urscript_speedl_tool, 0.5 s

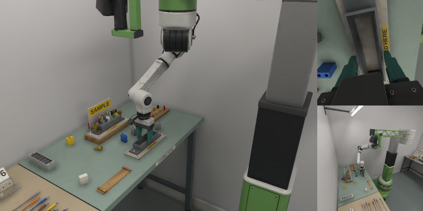R -79 762 1220, -1 100 0, 84 0 -54, 57. Base. Camera 1614, 0 43 90, 100 1 0

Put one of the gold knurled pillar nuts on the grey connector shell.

speedl(in_tool([0.075, -0.046, -0.164, 0.00, 0.00, 0.00]), a=5)
rq_move(99)
set_base([0.000, 0.000, 0.000])
